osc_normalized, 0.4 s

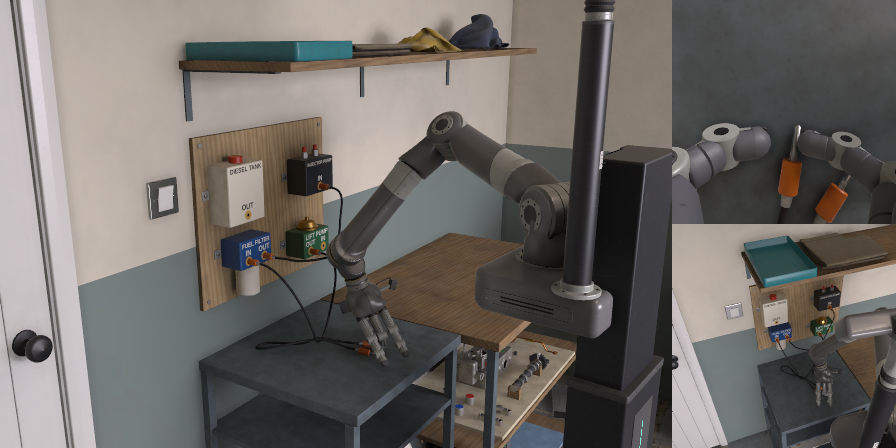R 512 19 806, -20 -23 -95, -85 53 5, 21, tips 0 -23 158, 30 119 162, 0 21 160, -30 124 157. Camera -529 1396 1600, 63 -73 -26, -76 -65 -1

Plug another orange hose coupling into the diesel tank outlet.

[0.016, 0.001, -0.005, 0.002, 0.003, 0.036, 0.70, 0.000, -0.009, 0.004, 0.000, 0.000, 0.000, 0.000, 0.000, 0.000, 0.000, 0.000, 0.000]
